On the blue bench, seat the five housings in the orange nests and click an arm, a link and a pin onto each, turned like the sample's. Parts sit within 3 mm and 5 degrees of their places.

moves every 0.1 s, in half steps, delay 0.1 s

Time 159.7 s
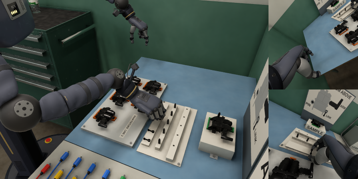C536 R526634393529595509584479450010t515530624i516565625m506544574r490540566l478539560e434583343 L511607511501600500408501540045t515494624i515413625m506456574r490460566l478461560e427528562

Rt500504500i500497500
Rt500502500i500497501
Rt500499500i500497501
Rt500504499i500498499m500500499r500500499l501500499
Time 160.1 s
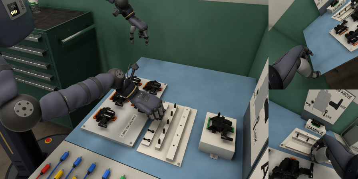C536 R526634393530595509584479450006t515532625i515563626m506544574r490540566l478539560e434583343 L511607511501600500408501540045t515494624i515413625m506456574r490460566l478461560e427528562

Ri500498498m500500497r500500497l501501498
Rt500507499i500496499l501500497
Rm500500497r500500497l500500498
Ri501495499m500500497r500501498l500501498
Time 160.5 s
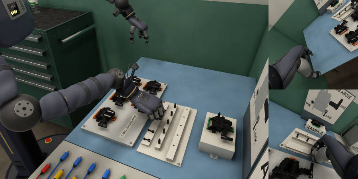C536 R526634393530595509584479450005t515533625i515563626m507544572r490540563l479539557e434583343 L511607511501600500408501540045t515494624i515413625m506456574r490460566l478461560e427528562

Rr500501498
Rt500503499i501496499
hold
Rt500504499i500495499
